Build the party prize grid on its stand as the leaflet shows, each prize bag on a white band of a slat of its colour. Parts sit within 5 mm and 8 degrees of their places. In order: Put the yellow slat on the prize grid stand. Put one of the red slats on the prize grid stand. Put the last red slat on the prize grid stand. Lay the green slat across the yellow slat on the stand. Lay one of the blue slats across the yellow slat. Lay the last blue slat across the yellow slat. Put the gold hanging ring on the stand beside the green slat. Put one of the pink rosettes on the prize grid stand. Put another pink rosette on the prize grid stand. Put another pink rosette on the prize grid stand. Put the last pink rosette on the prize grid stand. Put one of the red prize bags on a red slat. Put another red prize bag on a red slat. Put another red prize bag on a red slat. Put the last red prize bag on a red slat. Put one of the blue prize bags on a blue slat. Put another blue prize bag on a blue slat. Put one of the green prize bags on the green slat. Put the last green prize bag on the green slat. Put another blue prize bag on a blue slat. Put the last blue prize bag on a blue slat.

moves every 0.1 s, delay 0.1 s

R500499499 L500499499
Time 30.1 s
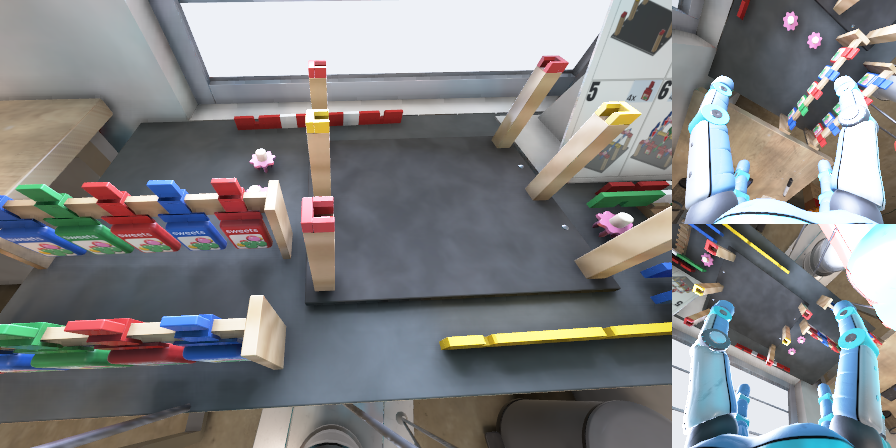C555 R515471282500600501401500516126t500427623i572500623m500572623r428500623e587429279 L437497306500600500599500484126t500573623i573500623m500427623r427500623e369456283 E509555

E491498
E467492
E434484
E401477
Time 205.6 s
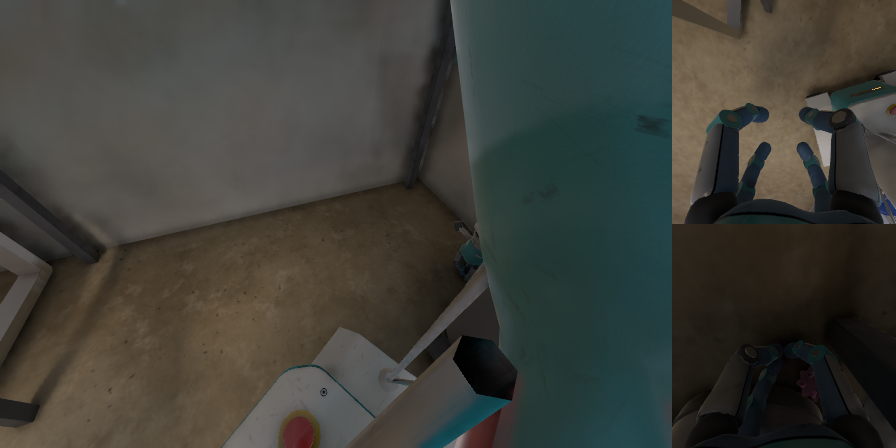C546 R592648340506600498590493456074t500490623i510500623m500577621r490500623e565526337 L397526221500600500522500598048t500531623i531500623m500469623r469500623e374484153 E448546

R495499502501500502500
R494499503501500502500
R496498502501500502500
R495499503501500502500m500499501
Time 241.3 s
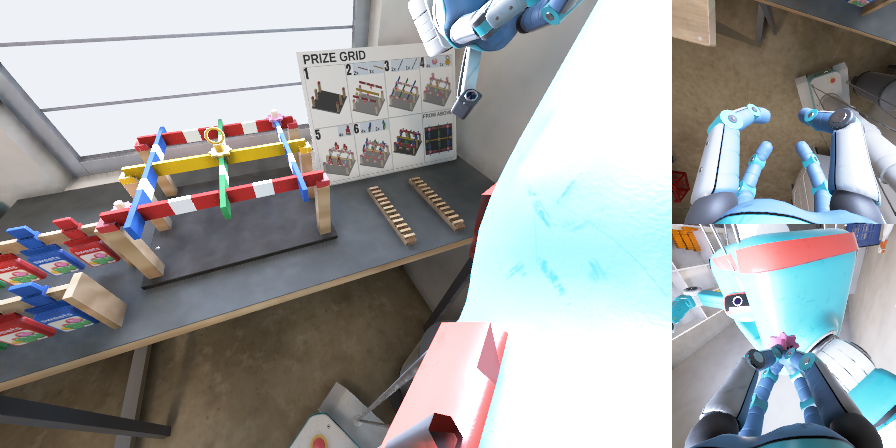C546 R529500293493481402561422511002t500493625i500500621m500508623r493500623e591466344 L397528224500600501522499597041t500528622i526500622m500474622r474500622e387484152 E448546

R500494499494500501500 L513478515503501498500t500503502i505500502m500494502r494500502
R499493500493500501500 L513477515503501498500
R497491500492501500500 L513478516503501499500i508500503
R495490500490501500500 L513478516504501499500e496489514
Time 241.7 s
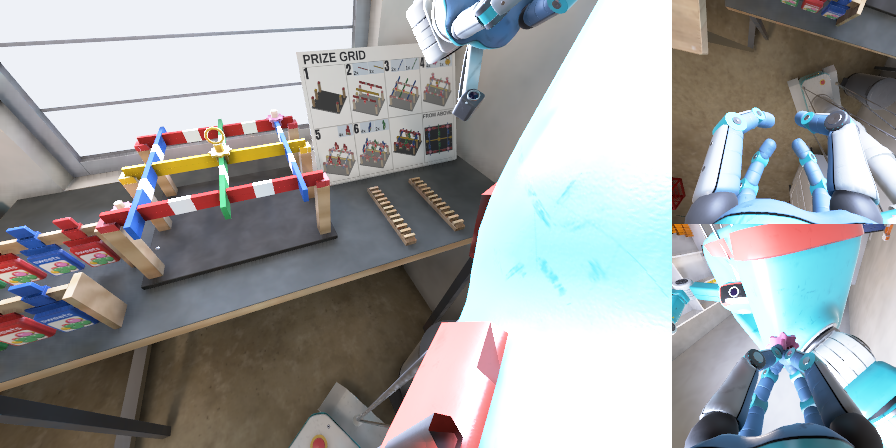C546 R529498293493473404562423517002t500493625i500500621m500508623r493500623e591468344 L402520230503600505524494597037t500526623i524500622m500475622r476500622e386482158 E448546

R492489500489501500500 L513478516504502499500e496483514
R489489500489501500500 L512478515503502498500e497484515
R486488500489502501500 L513477515503501498500e498490516
R484487500488502501500 L513478515503501499500
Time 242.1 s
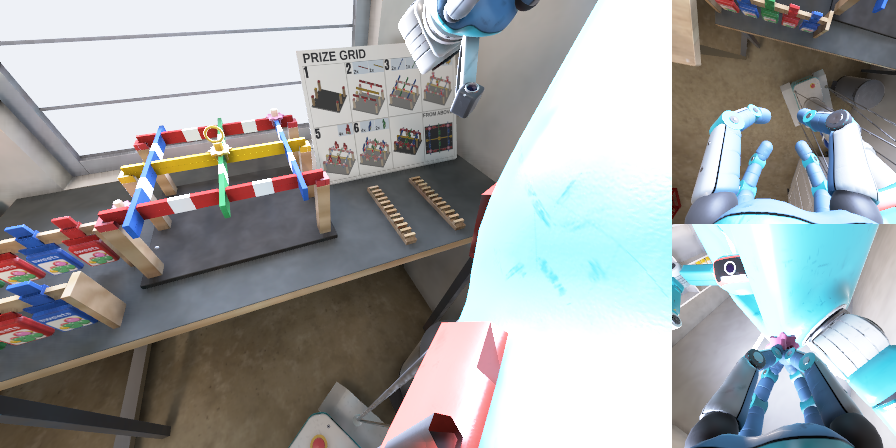C546 R525493293492458409562427528002t500493625i500500621m500508623r493500623e589472345 L407510237505599510526489596043t500528623i528500623m500472623r472500623e384476165 E448546

R482486500488502500500 L512478515503501499500
R480487501487502500500 L512478515504501498500
R478486501487502500500e483517505 L513478516504501498500
R477486500487502500500e482519504 L513478516503501499500
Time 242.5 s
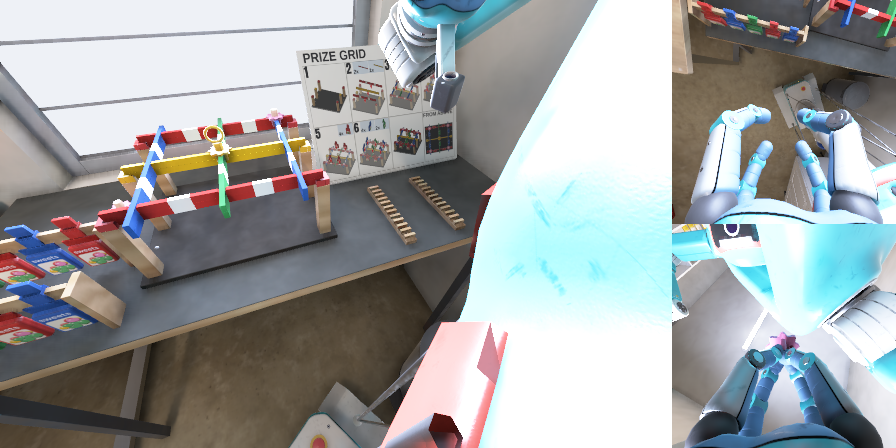C546 R517487294490442419564434539002t500493625i500500621m500508623r493500623e584480347 L413501244507599515527484595043t500528623i528500623m500472623r472500623e384472172 E448546

R475486500488502500500 L513478515503501499500
R474486501488502500500 L513478515504501499500
R473486501488502500500 L513478515504501499500
R473486501488502500500 L513478515503501499500
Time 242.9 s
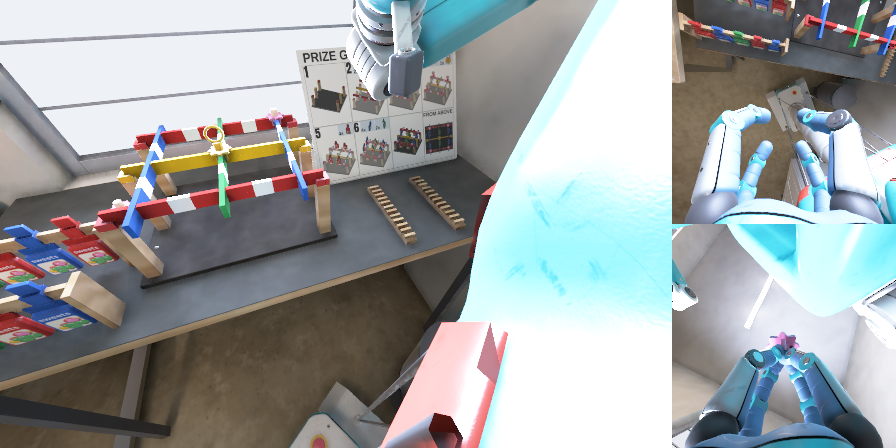C546 R506481294488428431566442549002t500493625i500500621m500508623r493500623e576488348 L418492251509598519528479594043t500528623i528500623m500472623r472500623e385468180 E448546

R472486501489502500500 L513478515503501499500
R472487500490502500500 L513478515503501498500
R472488500492501500500 L513478515504501498500
R471488501493501500500 L512478515504501499500
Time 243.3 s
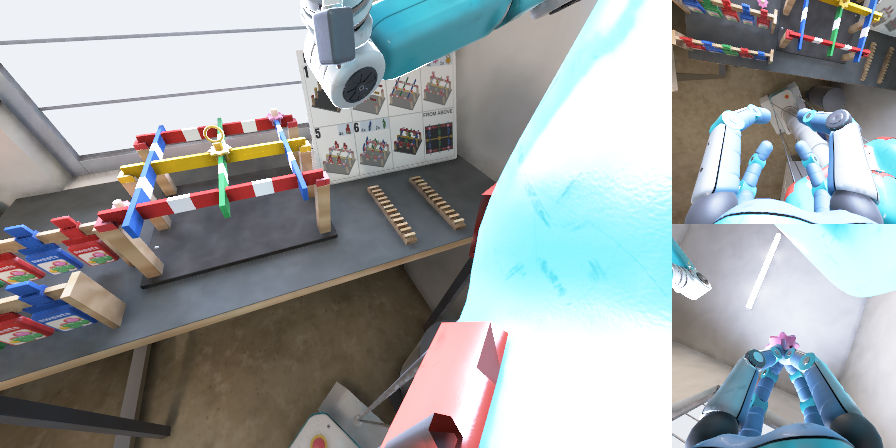C546 R493475295487418445567452556002t500493625i500500621m500508623r493500623e566498348 L424483257511597523529474592043t500528623i528500623m500472623r472500623e386463188 E448546

R471488501493501499500 L512478515503501499500
R472489501494501499500 L513478515503501499500
R473491501496501499500e475505498 L513478515504501499500
R473491501498501499500 L513478515504502499500
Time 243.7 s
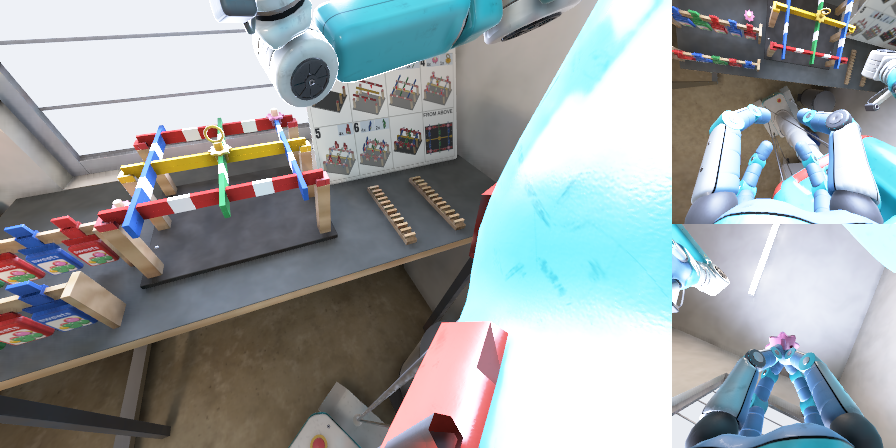C546 R480470296486412454568457560002t500493625i500500621m500508623r493500623e555504347 L429474264513595528530469590043t500528623i528500623m500472623r472500623e389458195 E448546

R474492500499501499500 L513478515503501499500
R476494501499501499500 L513478515503501499500
R477496501499501498500 L513478515504501499500
R478496500 L513478515504501499500
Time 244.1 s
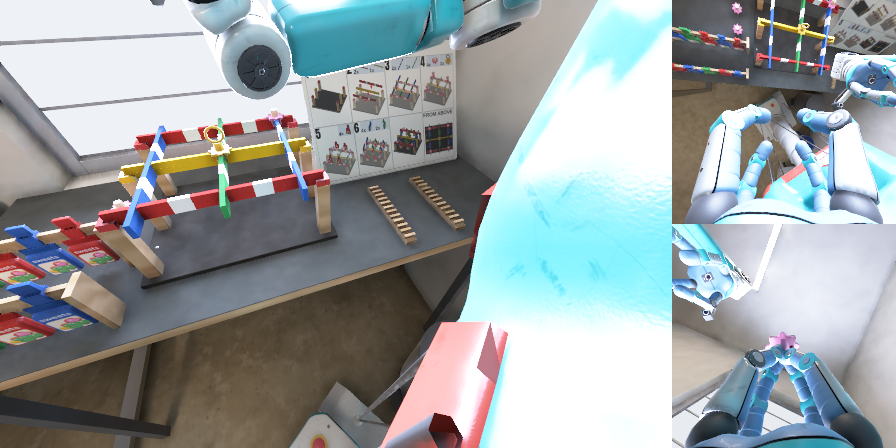C546 R469468297484411456568458560002t500493625i500500621m500508623r493500623e545505346 L435465271516593532531464588043t500528623i528500623m500472623r472500623e393453202 E448546

R480497500500501499500 L513478514504501499500
R482498501500501499500 L513478514503501499500
R484499501 L513478515503501499500
R486499500500501499500 L513478515504501499500
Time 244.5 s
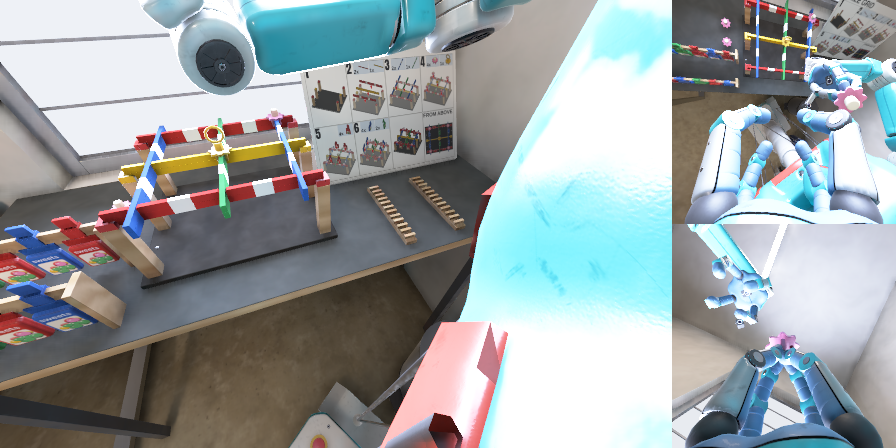C546 R459467297482412457568457560002t500493625i500500621m500508623r493500623e537506345 L440456278518591537532459586043t500528623i528500623m500472623r472500623e397447208 E448546

R489499500 L513478514504501499500
R491499500499500499500 L512480513503501500500
R494499500 L510484511503501500500
R497499499 L508488508
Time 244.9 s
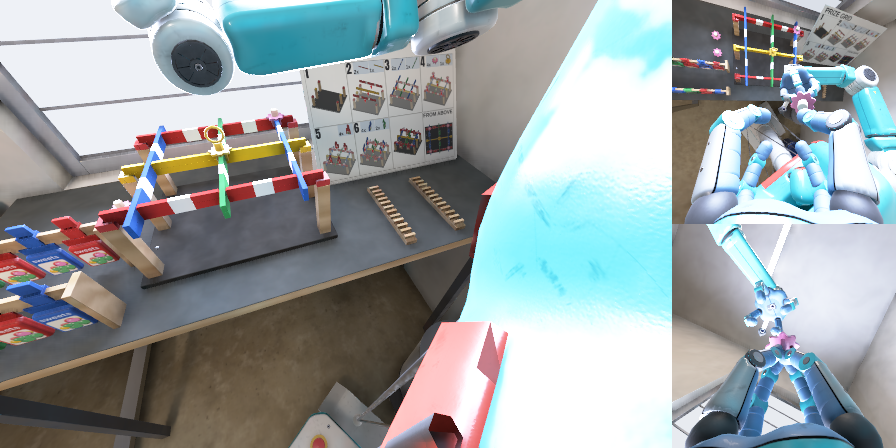C546 R454467298481412457568457559002t500493625i500500621m500508623r493500623e533506343 L445447284519589541533455583043t500528623i528500623m500472623r472500623e402441213 E448546

R499498499 L504493503
hold
hold
hold
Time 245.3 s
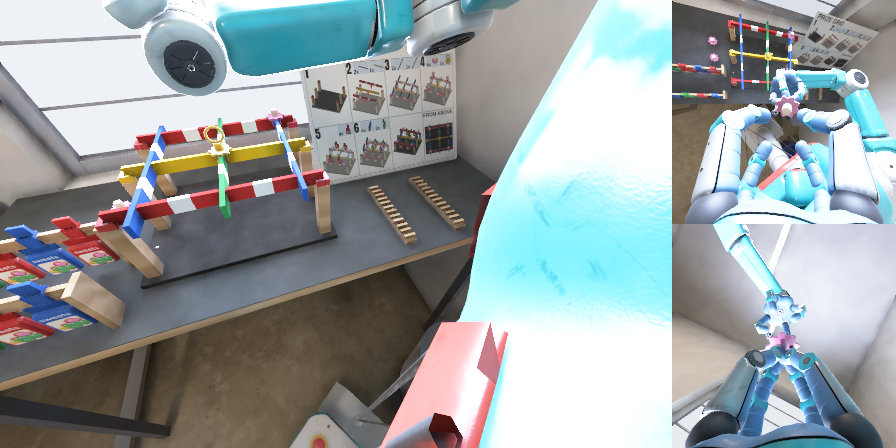C546 R453467298481411458568457560002t500493625i500500621m500508623r493500623e532506343 L447444287520589542533453582043t500528623i528500623m500472623r472500623e405439215 E448546

hold
hold
R502499499
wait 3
L502504502503500498500t500495500i495500500m500505500r505500500
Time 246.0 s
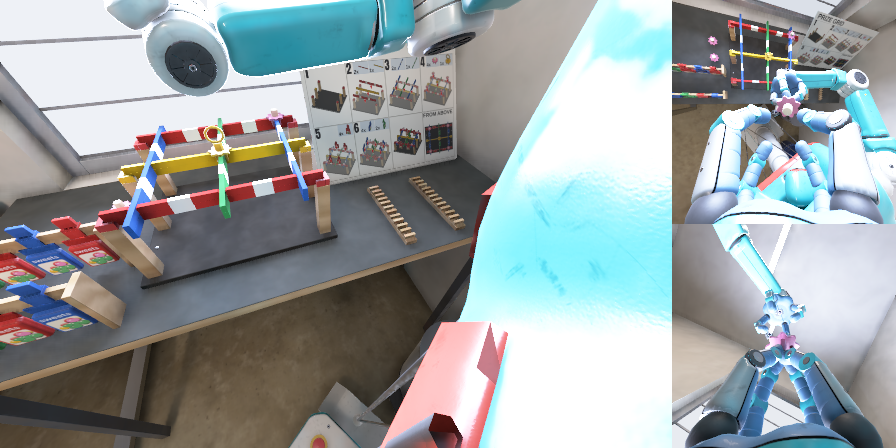C546 R453467298481411458568457560002t500493625i500500621m500508623r493500623e532506343 L447444287520588542533453582043t500528623i528500623m500472623r472500623e404439215 E448546

L504510504505501497500
L504514505506501497500m500505500
L505514505506501497500t500494498i492500497m500508497r508500497
L505513505505501496500t500499500i499500500m500501500r501500500
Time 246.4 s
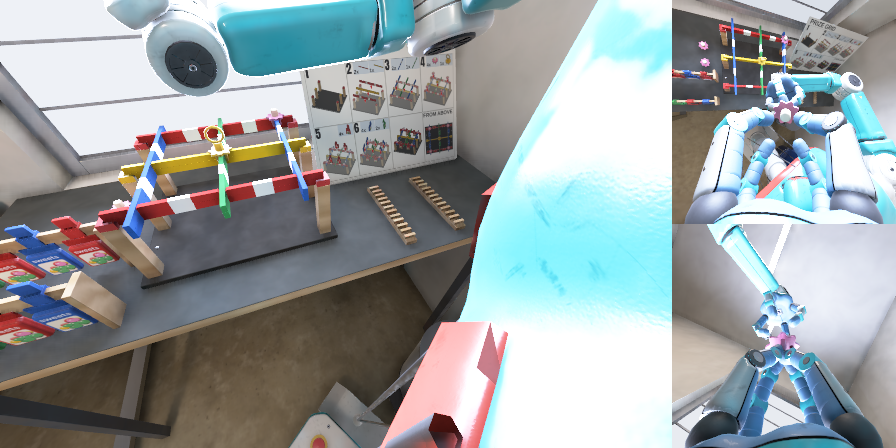C546 R453467298481412458568457560002t500493625i500500621m500508623r493500623e532506343 L449449289524584548532446578033t500523623i524500623m500476623r477500623e402444214 E448546

L505511505505500497500
L503507503503500498500
hold
hold
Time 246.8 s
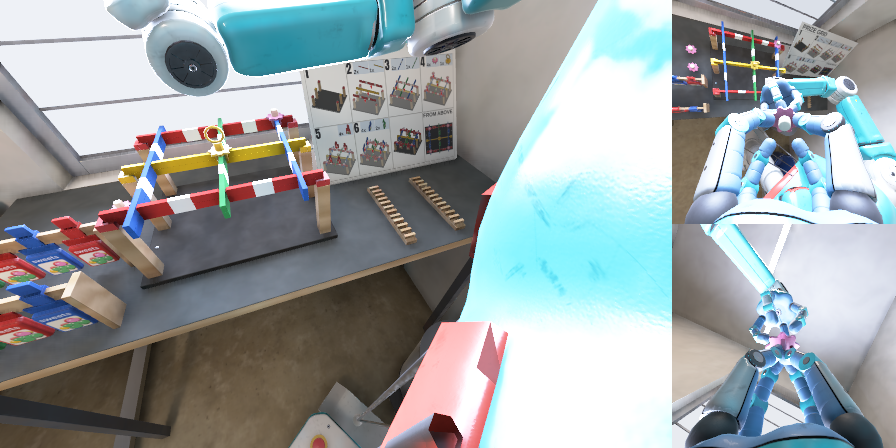C546 R453467298481412458568457560002t500493625i500500621m500508623r493500623e532506343 L450453291528581552530441575032t500522623i523500623m500477623r478500623e400450214 E448546

hold
L502502501t500497499i496500499m500503499r503500499
L504506503501501499500t500491496i487500495m500513495r513500495
L505508504t500496498i495500498m500505498r505500498
L504508504t500491496i487500494m500513494r513500494
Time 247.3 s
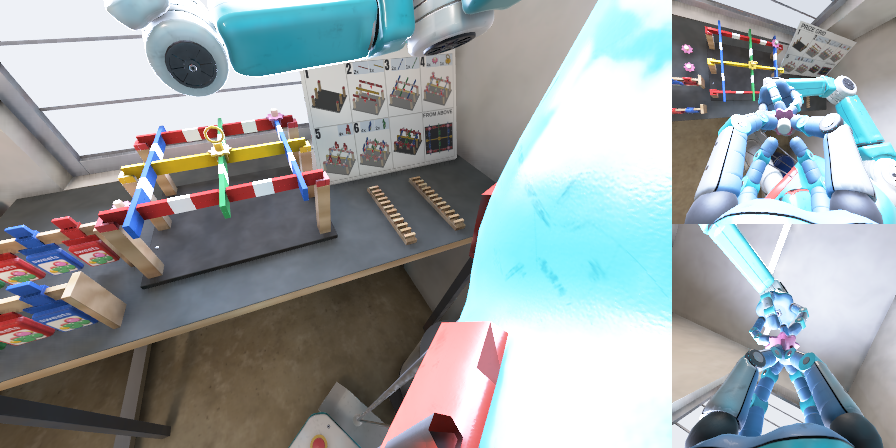C546 R453467298481411458568457560002t500493625i500500621m500508623r493500623e532506343 L451455292529580552530440574020t500517621i516500621m500484621r484500621e400451214 E448546

L504507504500500499500t500504503i505500503m500495503r495500503
L504507503t500505503
L502505502501500499500i509500505m500491505r490500505
Li505500502m500496502r495500502
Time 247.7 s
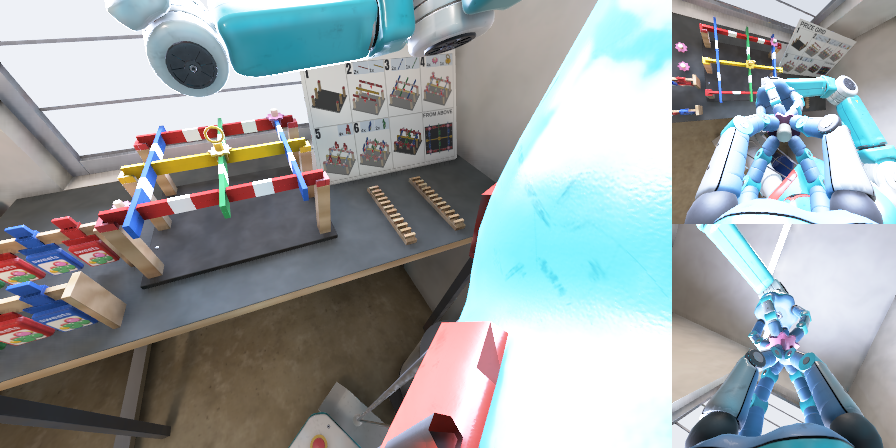C546 R453467298481411458568457560002t500493625i500500621m500508623r493500623e532506343 L452459293530580553530440574023t500519623i517500622m500483622r482500622e400454215 E448546

Li504500501m500497501
Li504500501m500497501
Lt500496500i497500500m500503500r503500500
Lt500495500m500505500r505500500
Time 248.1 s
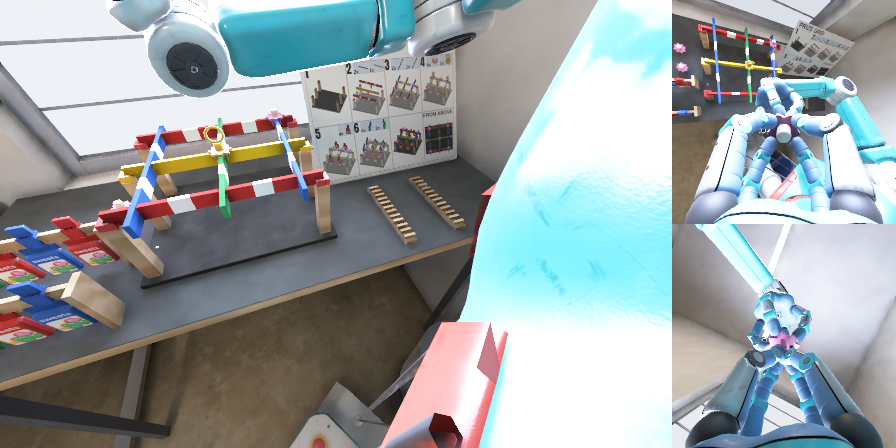C546 R453468298480412458568457560002t500493625i500500621m500508623r493500623e532507343 L452459293531579553529439574027t500520623i520500623m500480623r480500623e400455215 E448546

Lt500495500i496500500m500505500
Lt500499500i496500500m500505500r505500500
Li496500500m500505500r505500500
Lt500500499i496500500m500501500r505500500
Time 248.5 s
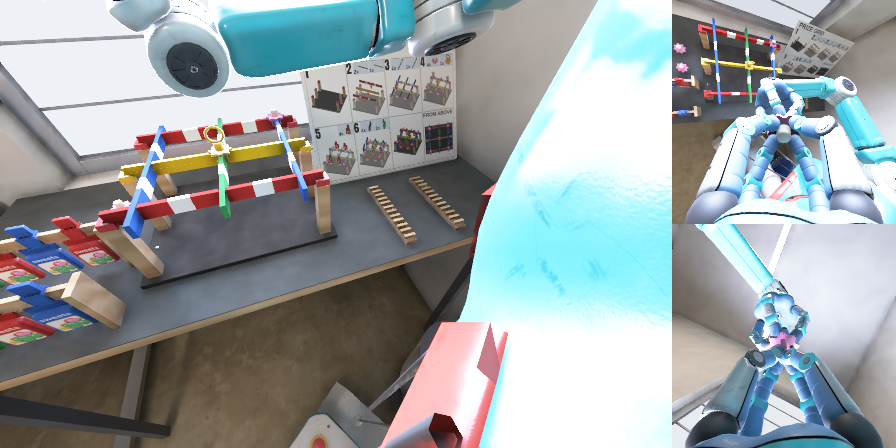C546 R453468298480412458568457560002t500493625i500500621m500508623r493500623e532507343 L452458293531579553529439574018t500517624i515500623m500485623r485500623e400455215 E448546

Li496500501r500500499
Li496500500r499500499
Lt500493497i492500495m500510495r510500495
L502500500t500487494i484500490m500519490r520500490
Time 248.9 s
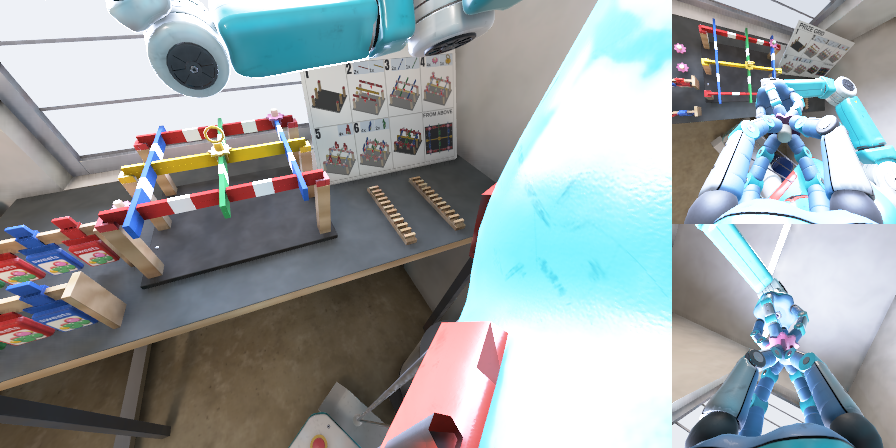C546 R453467298481411458568457560002t500493625i500500621m500508623r493500623e532507343 L452458293531579553529439574018t500517623i511500623m500486623r485500623e400455215 E448546

Lt500484491i479500484m500525484r526500484
Lt500488493m500523485
Li479500486
Li480500487m500522486
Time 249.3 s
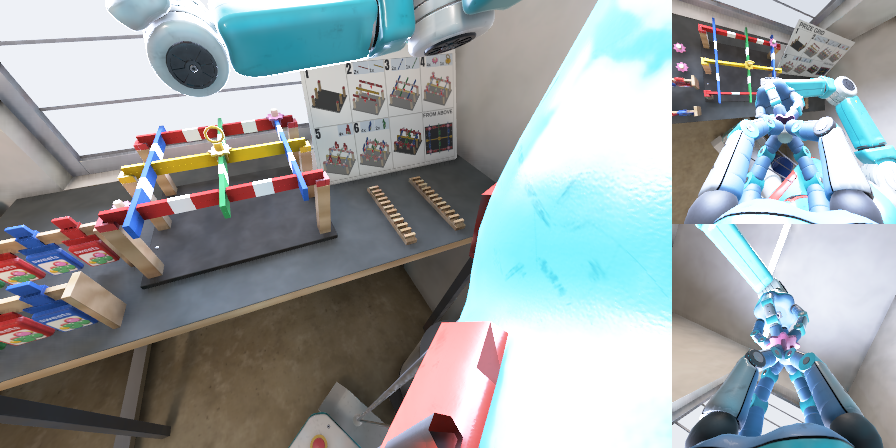C546 R453467298481411458568457560002t500493625i500500621m500508623r493500623e532506343 L452459293531579553529439574010t500512621i510500621m500488622r487500623e400455215 E448546

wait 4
R501501499
R502504501
R503509504 Lt500491495i483500489m500519488r522500487
R504515507e504501501 Lt500494497i486499492m500516491r519499490
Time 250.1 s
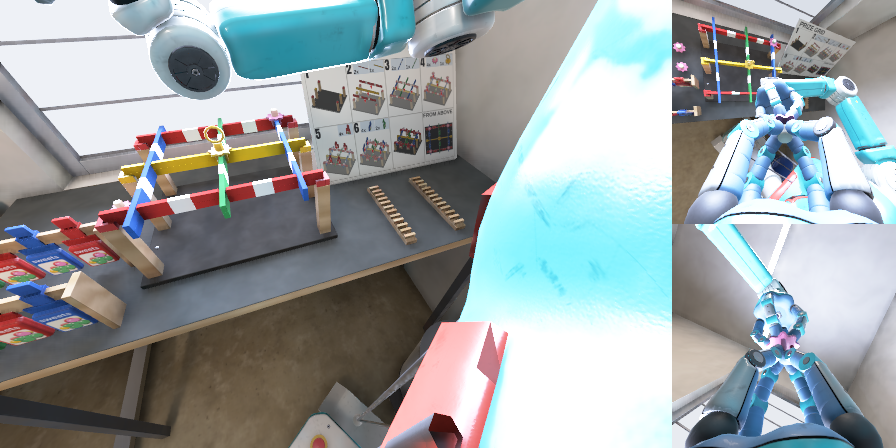C546 R453468298481411458568457560002t500493625i500500621m500508623r493500623e533507343 L452459293531579553529439574010t500512621i510500621m500488622r487500623e400455215 E448546

R505519509t500520488i482500487m500478485r521500485
R506521510t500521486i480500485m500476483r524500483
R506522510t500522486i479500484m500475482r525500482 Lt500493496i486499492r519499489
R504513507
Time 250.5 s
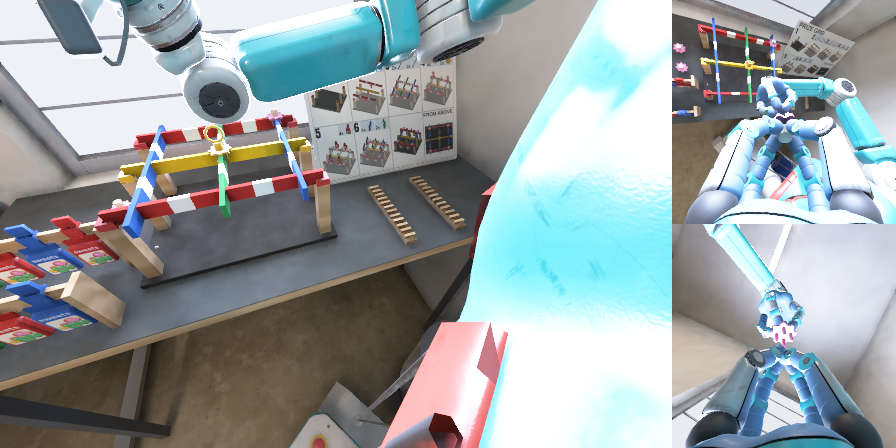C546 R455478303480412458567456560002t500493625i500500621m500508623r492500623e535508343 L452459293531579553529439574010t500512621i510500622m500488622r487500623e400455215 E448546

hold
hold
R505500494506499502500i480500484m500476482r524500482 L497500495499500501500
R509501489513497505500t500515489i487500489m500482487r517500487 L493502491497499501500
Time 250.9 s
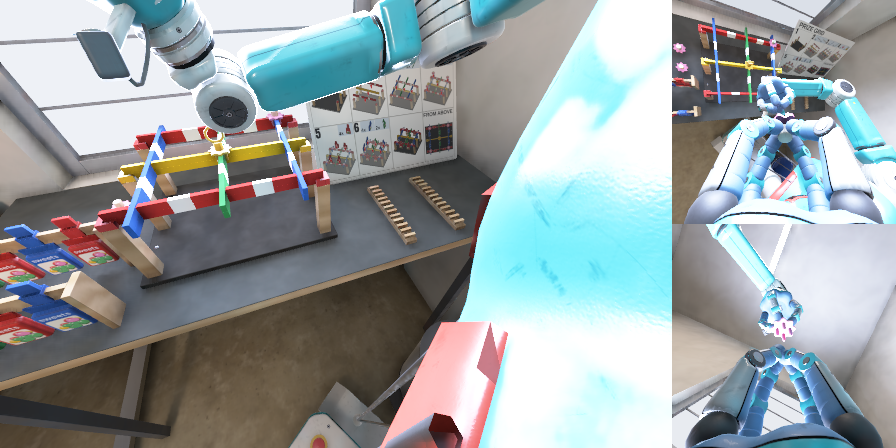C546 R456480304481412457567456560002t500493625i500500621m500508623r492500623e535509342 L452459293530579553529439574010t500512621i510500622m500488622r487500623e400455215 E448546

R513502485519496507500t500496496i508500498m500501496r498500496 L489505485496499501500
R515503483522495508500t500479498i528500502m500520500r479500500 L486507481494499502500
R517505481525494508500t500476500i532500503m500524501r475500501 L481509477493499503500
R519506481528494509500r479500502 L478511473491498503500
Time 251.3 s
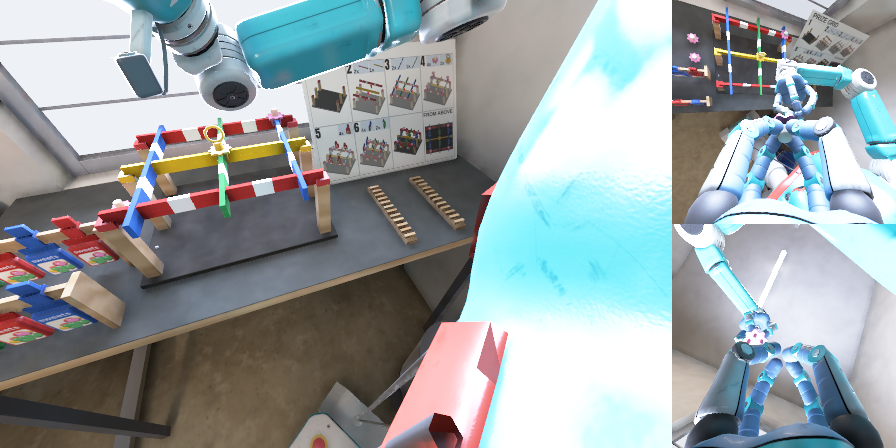C546 R462482297493427432569447550022t500481623i513500621m500517622r483500622e535503346 L446462287527584548530446578010t500512621i510500622m500488622r487500623e397455211 E448546

R520510483532494510500t500492500 L476511470491498503500i486499493r520499489
R520514487534493511500i505500500r496500500 L475511470491498504500i486499493r520499489
R520519493535493512500m500501499r499500500e501462511 L475512470490498504500i486499492r520499488
R519523500536493512500 L476512470490498504500
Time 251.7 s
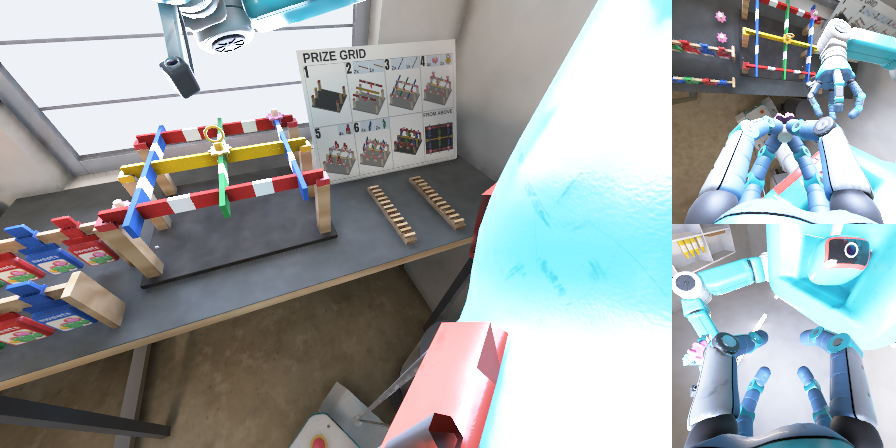C546 R470489290509467406573438529051t500468623i532500623m500532624r468500623e536491351 L435467274521590537530458586010t500512621i511500622m500488622r487500623e392456202 E448546

R517525509538494512500t500501500 L475512470491497504500
R515525517539494512500i499500500m500499500r501500500 L475512470491497505500e492498475
R513524525538494512500 L475511470491498505500t500493497i486499492r520499488e493491471
R511521533538495512500 L475511470490498504500i486499492r520499488e495487471
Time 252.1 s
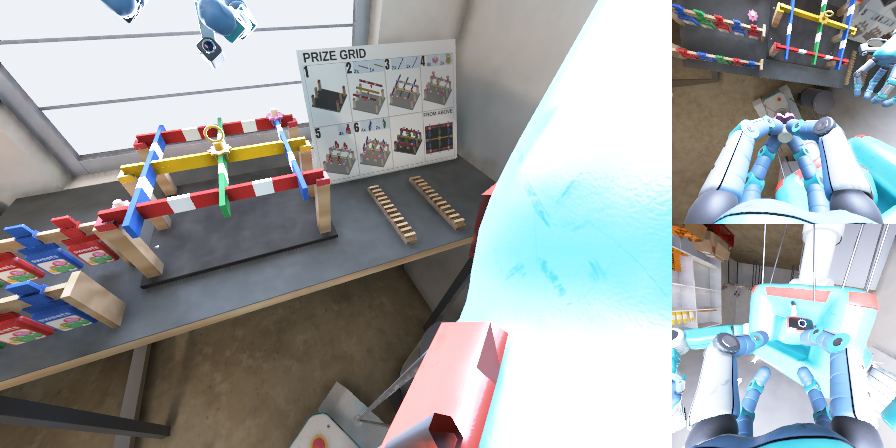C546 R477502296519525405582443502049t500469623i532500623m500531623r468500623e538474354 L423473261514596525528472592010t500512621i511500622m500488622r487500623e388456192 E448546

R508517541538496511500 L475512470491498504500i486499492r520499488e496489470
R506512546537496511500 L476512471491498505500i486499492r520499488e497493474
R504506549535496510500 L476511471491497505500i486499492m501516491r520499488e499491475
R503501550533497509500 L477511473492497504500i486499492m501516491r520499488e500491476
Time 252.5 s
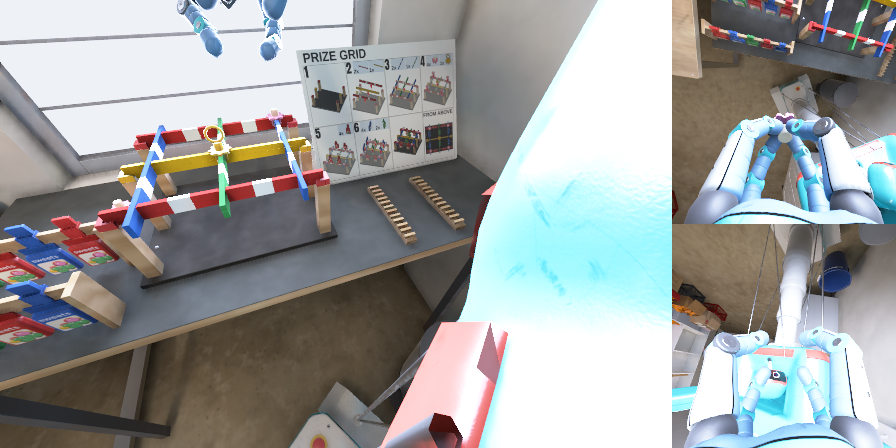C546 R480510316516574434591463480048t500469623i531500623m500531623r469500623e544461355 L412479249506599511527487596010t500512622i511500622m500488622r487500623e386452179 E448546

R502495550531498509500 L480509476493498504500i486498492m501516491r520499488e500495480
R502491548529498508500 L484507480494499504500i486498492m501516491r520498488e501494486
R502488543526499507500 L489505486496499503500i486498492m501516491r520498488e501495489
R502486539523499506500 L493503491497499502500i486498492m501516491r520498488e501495492
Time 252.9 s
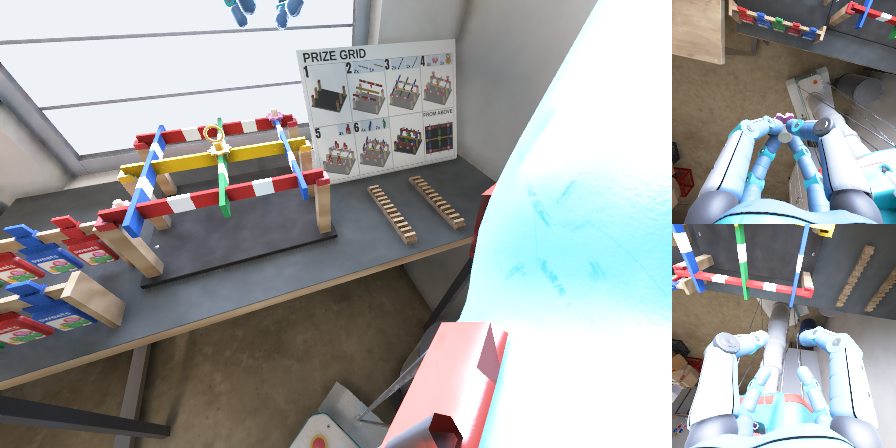C546 R481508338507596474595485472048t500469623i531500623m500531623r469500623e550451354 L403484239501600502524498597010t500512622i511500622m500488622r487500623e386449170 E448546

R501485533519499505500 L496501495i486498492m501516491r520498488e501496496
R501486525515500504500 L499499498i486498492m501516491r520498488
R501492513508500503500 Li486498492m501516491r520498488
R501496504503500501500 Li486498492m501516491r520498488
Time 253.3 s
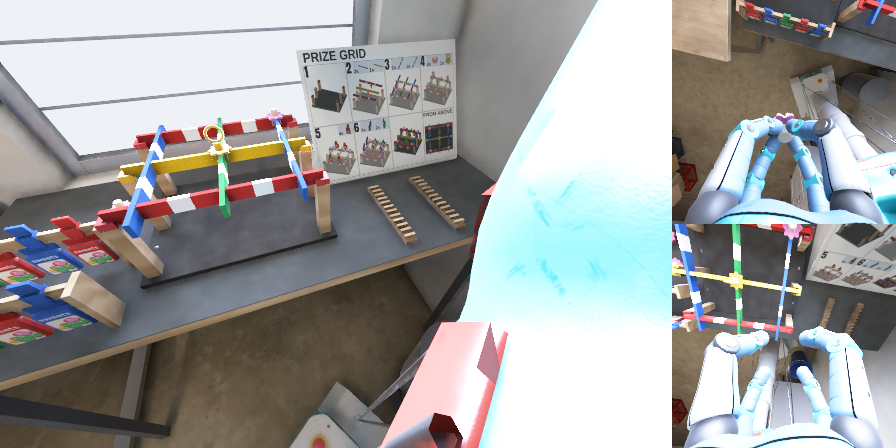C546 R481503352500600499595499470048t500469623i531500623m500531623r469500623e554447352 L401485237499600500524500597010t500512622i511500622m500488622r487500623e387447168 E448546

Li486498492m501516491r520498488
Li486498492m501516491r520498488
Li486498492m501516491r520498488
Li486498492m501516491r520498488
Li486498492m501516491r520498488 E507500
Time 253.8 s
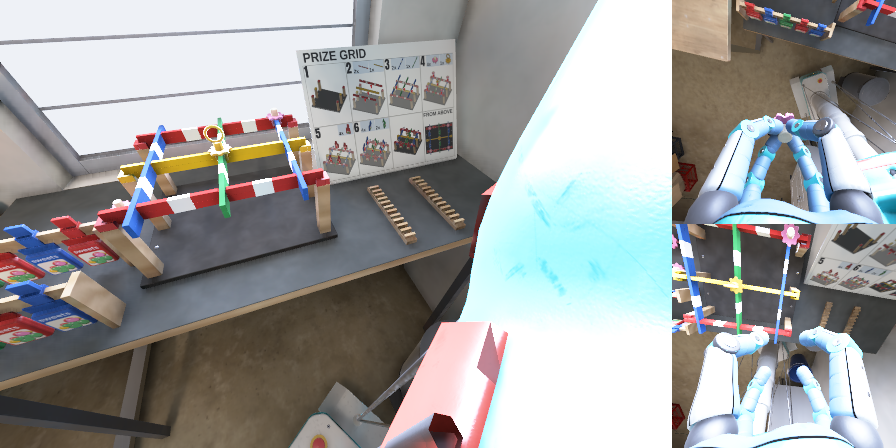C546 R481502352500600500595500470048t500469623i531500623m500531623r469500623e554446352 L401484237499600500523500597010t500512622i511500622m500488622r487500623e387447168 E448546

Li487498492m501516491r520498488 E529499
Li487498492m501516491r520498488 E561496
Li486498492m501516491r520498487 E595494
Li486498492m501516491r520498487 E622492
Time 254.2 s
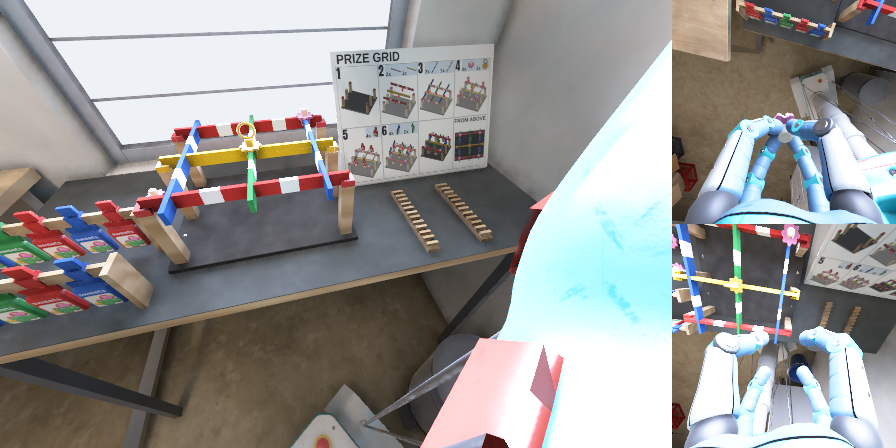C546 R500503354500600500590500456048t500469623i531500623m500531623r469500623e573446342 L404485252499600500538500593010t500512622i511500622m500488622r487500623e379447186 E457545

Li486498492m501516491r520498488 E638491
Li486498492m501516491r520498488 E640490
Li486498492m501516491r520498488 E628491
Li486498492m502516491r520498488 E604493
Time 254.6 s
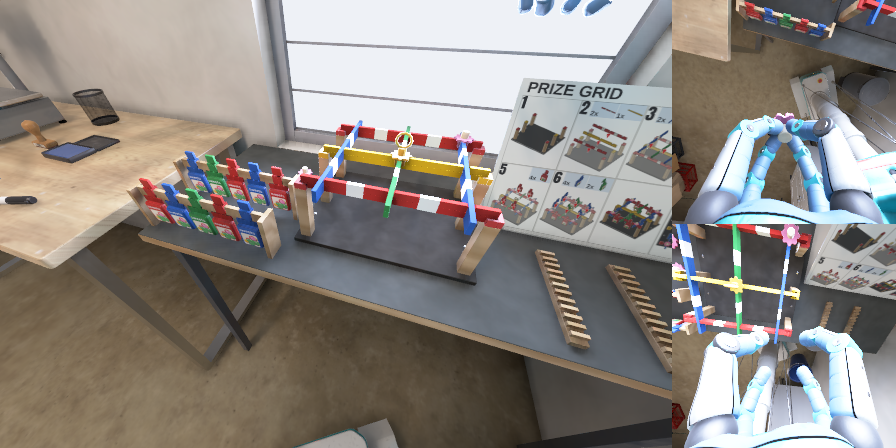C543 R568503332500600500551500414048t500469623i531500623m500531623r469500623e623447284 L432486300499600500582500557010t500512622i511500622m500488622r487500623e375448258 E490543

Li486498492m502516491r520498488 E569496
Li486498492m502516491r520498488
Li486498492m502516491r520498488
Li486498492m502516491r520498488
